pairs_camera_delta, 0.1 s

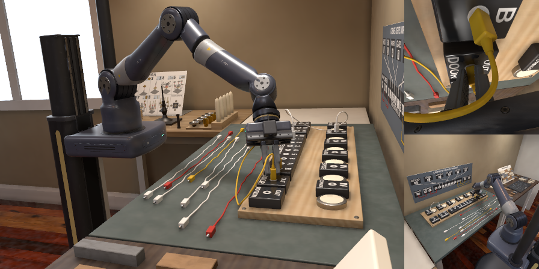R 171 87 923, 4 92 -39, 100 -6 -4, 12. Base. Camera 1187, -7 -97 -22

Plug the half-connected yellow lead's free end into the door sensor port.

position x=+0 y=+0 z=+0 rotation rx=+0.0 ry=+0.0 rz=+0.1 grip=+15 | base forward=+0 left=+0 turn_left=+0.0
